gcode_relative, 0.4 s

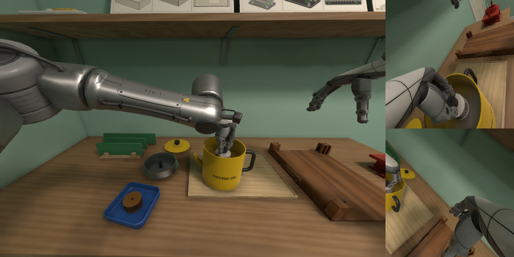R 410 -537 292, 0 0 -100, 100 0 0, 104, tips 9 -10 133, 25 112 135, 7 113 135, -11 113 131. L 507 -234 150, 1 1 -100, -58 81 1, 20, tips 15 -30 134, 25 -67 135, 6 -66 135, -11 -44 63. Base. Head -14 24. Camera 144 -25 409, 89 -22 -41, -24 -97 0

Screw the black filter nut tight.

T1 G91 G1 X-0.3 Y-0.4 Z-0.1
T2 G91 G1 X-0.5 Y-0.3 Z0.1 A0.4 B-0.1 C-45.2 S5.8
T2 M100 (thumb) 0.1 -0.3 -0.2
T2 M100 (index) 0.0 -1.1 0.8
T2 M100 (ring) 0.0 -1.5 -1.7
